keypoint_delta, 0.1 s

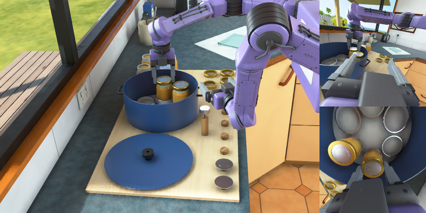R -29 701 1380, 0 100 0, -100 0 -1, 62. L 154 631 1178, -25 0 97, 97 0 25, 94. Base. Camera 817, -3 51 86, 100 6 0

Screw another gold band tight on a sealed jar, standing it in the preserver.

R500500500489500500511499500 L500500500
